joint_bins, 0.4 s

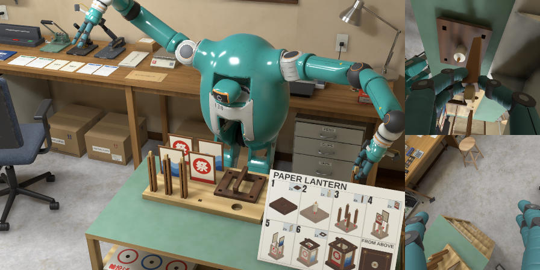R joints 42 120 1 97 -82 87 -25, 405 -522 525, 59 -29 -75, -68 -68 -28, 126, tips 0 -75 146, 12 74 147, -12 74 147. L joints 93 87 -103 45 -44 94 -15, 437 580 222, -1 -37 -93, 98 17 -8, 13, tips 0 15 144, 12 -15 146, -12 -16 146. Torso joints 481. Base. Camera 1924 715 1221, -78 -37 -51, -41 91 -3

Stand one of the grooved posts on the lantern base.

128 128 128 128 128 128 128 255 128 128 128 128 128 128 128 128 128 137 170 127 191 122 95 196 0 128 128 128 128 128 128 128 128 128 128 128 128 128
